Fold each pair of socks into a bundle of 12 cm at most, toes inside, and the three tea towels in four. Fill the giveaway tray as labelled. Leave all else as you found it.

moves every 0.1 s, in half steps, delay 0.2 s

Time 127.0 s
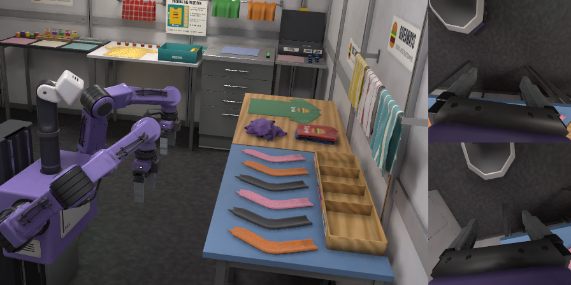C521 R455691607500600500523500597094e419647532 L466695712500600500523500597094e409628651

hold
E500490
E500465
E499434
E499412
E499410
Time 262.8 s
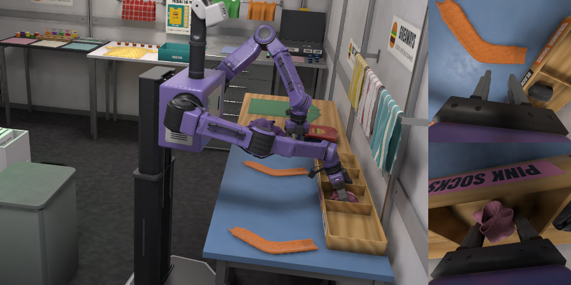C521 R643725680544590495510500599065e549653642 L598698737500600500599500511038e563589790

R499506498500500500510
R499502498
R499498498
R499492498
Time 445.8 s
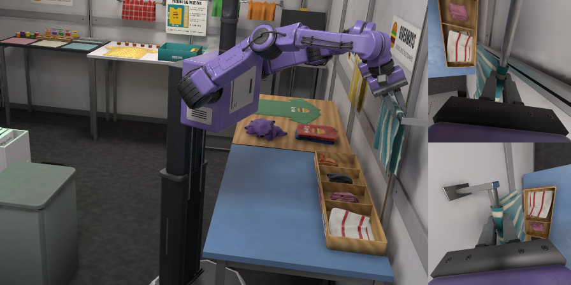C521 R640605587549587493414550512019e546568640 L646605634549587494586451488019e605586715

R499494503
L498494501
R498494501 L499494503
L499494503
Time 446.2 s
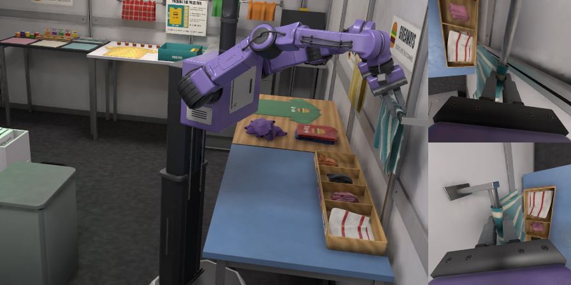C521 R640604587549587493414550512019e546567641 L646604634549587494586451488018e605586715

R498494501 L499494503
L498494501
R498494501 L498494501
R499494503 L498494501
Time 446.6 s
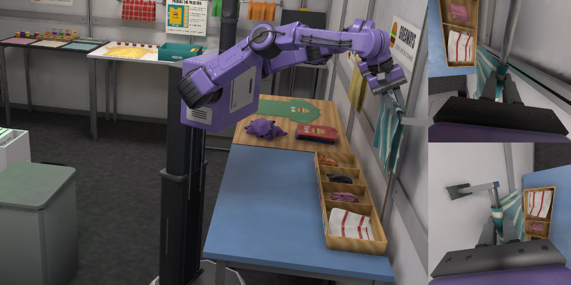C521 R639603587549587493414550512019e545567641 L646603634549587493586451488019e605585715

R498494501
L501496502499500498509
R500496500500498500509 L501498502
R500498500 L500496500500500500497
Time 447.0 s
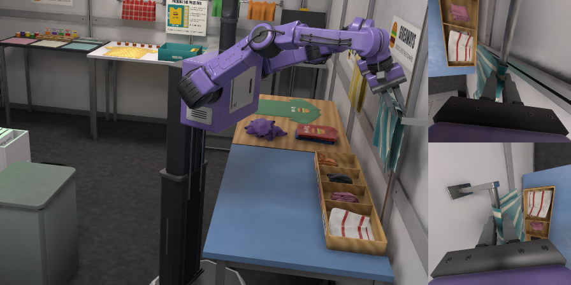C521 R639602587549587493414550512018e545567641 L645602634549587493586451488018e605585715

R498496501500500500509 L500498500500500500496
R500498500500500500509 L500498500
R500496500500500500509 L500498500500500500497
R498496501500500500509 L498496501
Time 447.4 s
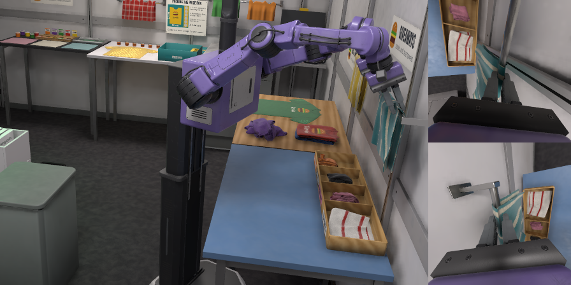C521 R638602587550587494414550512016e545567641 L645602634549587493586450488013e605584715

R498496501500500500509 L500498500500500500497
R498496501500500500509 L498496501
R498496501500500500509
R498496501500500500509 L497498499500500500497
